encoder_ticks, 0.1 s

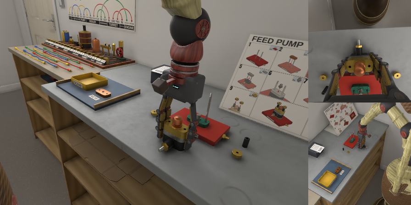R joints -1 21 36 91 0 31 -19, 579 6 885, 0 0 -100, -34 94 0, 69. Torso joints 267. Camera 312 -327 1194, 45 77 -45, 88 -48 6
2042,2286,2456,3087,2049,2405,1828,69,267

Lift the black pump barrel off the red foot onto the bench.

2042,2287,2457,3088,2048,2405,1829,84,267
